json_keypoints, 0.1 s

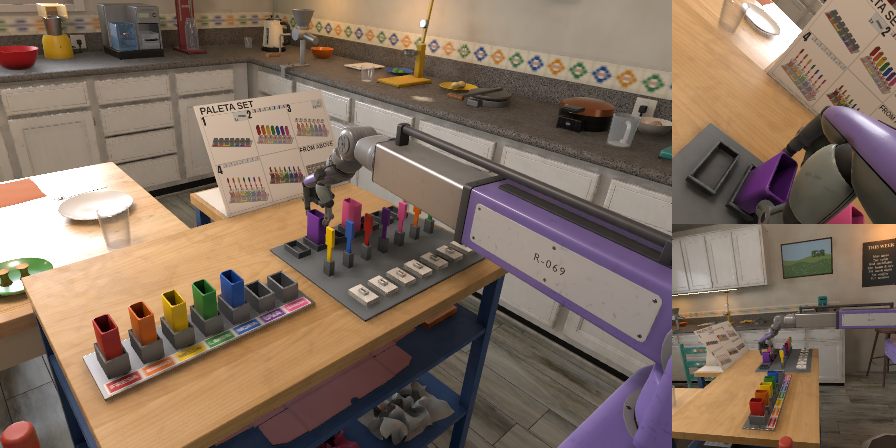R 841 -48 85, 0 0 -100, 100 4 0, 28, tips 15 13 122, 15 76 123, 6 36 87, -9 32 78, -18 32 70. Base. Camera 25 564 589, 69 -57 -46, -62 -78 4
{"arm": {"points": [841.2, -47.7, 205.3, 816.6, -48.7, 85.4, 864.7, -46.9, 85.2], "thumb": [15.2, 13.0, 121.8], "index": [15.5, 76.0, 122.8], "middle": [6.1, 36.3, 86.6], "ring": [-8.6, 31.6, 78.2], "little": [-18.4, 32.1, 70.2]}, "base": [0.0, 0.0, 0.000]}

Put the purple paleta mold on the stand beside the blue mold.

{"arm": {"points": [841.1, -47.5, 205.7, 818.1, -48.6, 85.8, 863.5, -47.0, 85.7], "thumb": [15.2, 15.6, 121.8], "index": [15.5, 77.0, 122.8], "middle": [6.1, 36.4, 86.7], "ring": [-8.7, 31.5, 77.8], "little": [-18.0, 32.3, 69.8]}}
